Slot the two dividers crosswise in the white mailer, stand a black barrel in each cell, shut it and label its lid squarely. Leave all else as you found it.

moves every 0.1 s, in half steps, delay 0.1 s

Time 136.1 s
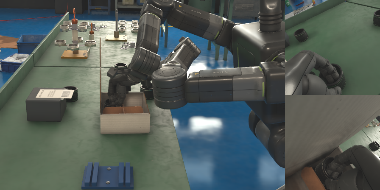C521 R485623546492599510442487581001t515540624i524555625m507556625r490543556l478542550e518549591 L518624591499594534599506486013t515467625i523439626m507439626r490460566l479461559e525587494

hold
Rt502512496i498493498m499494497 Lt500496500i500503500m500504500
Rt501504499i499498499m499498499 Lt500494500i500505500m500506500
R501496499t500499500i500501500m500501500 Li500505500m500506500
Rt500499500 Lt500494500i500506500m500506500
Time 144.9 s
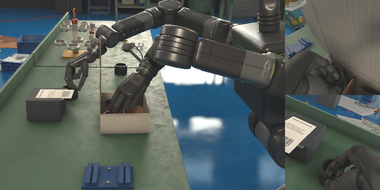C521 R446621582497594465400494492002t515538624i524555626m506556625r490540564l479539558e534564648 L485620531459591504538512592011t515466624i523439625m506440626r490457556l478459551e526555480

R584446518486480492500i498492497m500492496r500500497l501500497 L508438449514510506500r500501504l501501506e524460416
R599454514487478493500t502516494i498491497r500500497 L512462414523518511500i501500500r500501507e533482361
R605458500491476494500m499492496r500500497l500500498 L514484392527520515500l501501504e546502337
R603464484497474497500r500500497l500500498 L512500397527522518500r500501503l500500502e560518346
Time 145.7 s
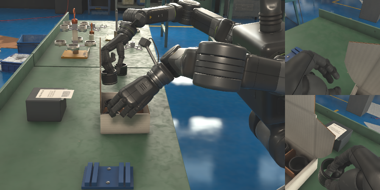C521 R484604579514590459408497462001t515539624i524555626m506555625r491540558l479539553e554564665 L486610503448576538557498582013t515467624i524439625m506439626r491460566l479461559e545556432

R560494402504468510500 L464540445514506523500e551600440
R550496395501466510500i498491496r500502499l500501499 L473526462509502517500e535568465
R541502397500466508500 L487512482504500510500e516538487
R535502397497466508500 Le506512494
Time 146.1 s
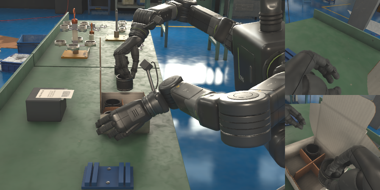C521 R497603560516593466419492442001t515539624i524555626m506555625r490541556l479541551e548561660 L479618492439563548562500578013t515467624i524439625m506439626r491459566l479461559e555576419

R528502398496468507500
R522504407496470507500
R517502426496476504500e455498446
R513502450497484503500
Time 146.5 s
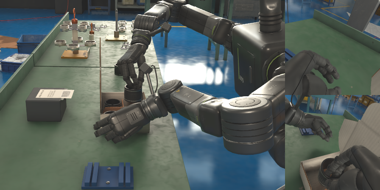C521 R503604539519593469436487424001t515539624i524554625m506555625r490542556l478541551e534559647 L479618492438562549562500579013t515467624i524439625m506439626r491459566l479461559e556577418

R508498477
R503498494499498501500 L501496501
hold
hold
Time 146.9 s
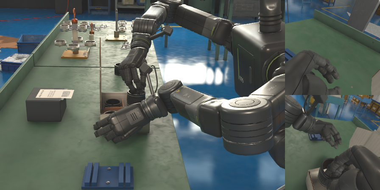C521 R504605532520593469442486420001t515539624i524554625m506555625r490542556l478541551e531558642 L479618492438562549562500579013t515467624i524439625m506439626r491459566l479461559e556577418

hold
hold
R503498503 L500498503
R501498504
L501498504
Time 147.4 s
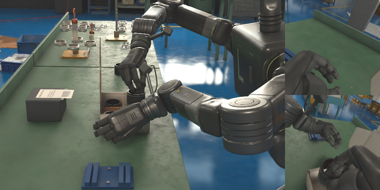C521 R504605532520593469442485420001t515539624i524554625m506555625r490542556l478541551e531559642 L478618492438562549562500579013t515467624i524439625m506439626r491459566l479461559e556577418

hold
hold
hold
R500504503501500496500
R499512504503498492500
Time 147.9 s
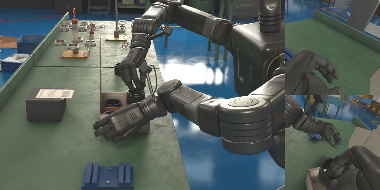C521 R504605533520593469442485420001t515539624i524554625m506555625r490542556l478541551e531559642 L478618492438562549562500579013t515467624i524439625m506439626r491459566l479461559e555577419

R499528504501498493500
R500544503500500494500
R501556501
R501554501500500500500
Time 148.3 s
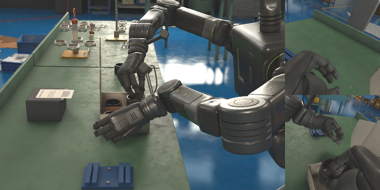C521 R503611533525592470442490419001t515539624i524554625m506555625r490542556l478541551e529562642 L478618492438562549562500579013t515467624i524439625m506439626r491459566l479461559e555577419

R501544501e494514494
R503534500
R501524499
R503520500t503516494m499491496r500501500l500501500
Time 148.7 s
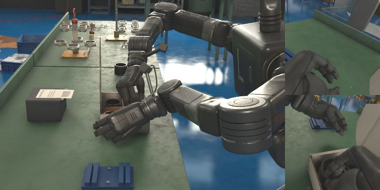C521 R503621533525592470442490419001t515539624i524554625m506555625r490542556l478541551e528566641 L478618492438562549562500579013t515467624i524439625m506439626r491459566l479461559e555577419

R501510501
hold
hold
Rt502512496i498494498m500494497
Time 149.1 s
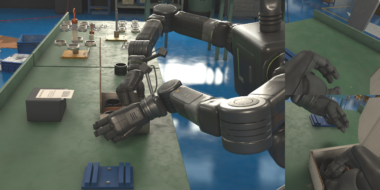C521 R503624533525592470442490419001t515539624i524554625m506555625r490543556l478542551e528567641 L478618492438562549562500579013t515467624i524439625m506439626r491459566l479461559e555577419

Rt501504499i499498499m500498499
Rt500499500i500501500m500501500
Rt500499500
Rt500498500i500502500m500502500
Rt500498500i500502500m500502500
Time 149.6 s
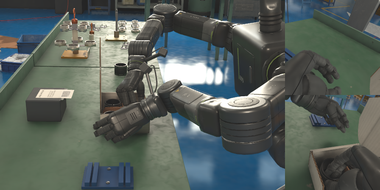C521 R503624533525592470442490419005t515537624i524556626m506557625r490543556l478542551e528567641 L478618492438562549562500579013t515467624i524439625m506439626r491459566l479461559e555577419

Rt500497500i500504500m500504500
Rm500503500r500499501l500499501
Rr500500503l500500503
Ri500501500r500499504l500499504
Rr500497504l501498506
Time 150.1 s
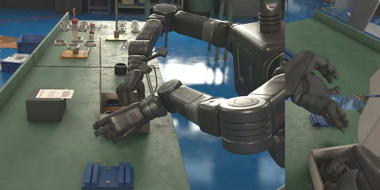C521 R503624533525592470442490419012t514534624i524560625m506561625r490542557l478542552e528567641 L478618492438562549562500579013t515467624i524439625m506439626r491459566l479461559e555577419

Rr500498506
Rl500499502
Rl500500502
R503494500r500500502
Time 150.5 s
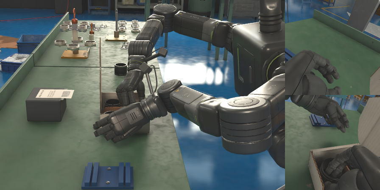C521 R503624533525592470442490419012t514533624i524560625m506561625r490540564l478540558e528567641 L478618492438562549562500579013t515467624i524439625m506439626r491459566l479461559e555577419

R503480500
R501462501
R500440503l501499501
R501426513500504500500
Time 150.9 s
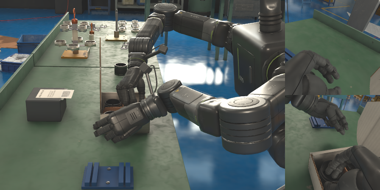C521 R503620533525592470442490419012t514533624i524560625m506561625r490540566l478540559e528566642 L478618492438562549562500579013t515467624i524439625m506439626r491459566l479461559e555577419

R500442545504516501500e534464534
R499466581508528500500e555468558
R498484602510534499500e565484565
R495494608510536499500e568500568
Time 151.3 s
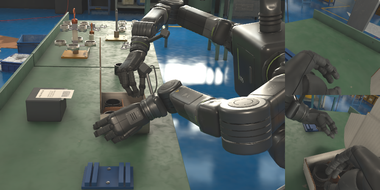C521 R503609542521593470433492426012t514533624i524560625m506561625r490540566l479539560e535560649 L478618492438562549562500579013t515467624i524439625m506439626r491459566l479461559e555577419

R493500606510536499500e572508563
R493500606510536499500e572510555
R491500606511536500500
R491500606511536500500
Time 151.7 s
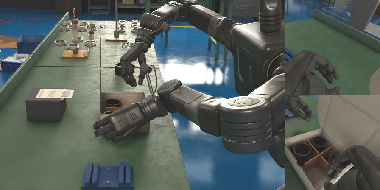C521 R501609565514595471416496446012t514533624i524560625m506561625r490540566l479539560e551561662 L478618492438562549562500579013t515467624i524439625m506439626r491459566l479461559e555577419

R492502605511536500500
R491504606511536500500
R488504603511536500500 L501498499
R486504602511536500500
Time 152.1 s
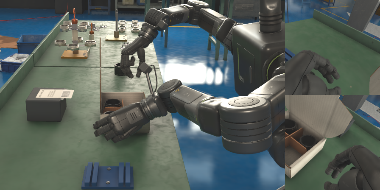C521 R498609588507597476405500470012t514533624i524560625m506561625r490540566l479539560e565566670 L478618492438562549562500579013t515467624i524439625m506439626r491459566l479461559e555577419

R486506599511536500500
R486506599511536500500
R486506596511536500500
R488506592510536501500
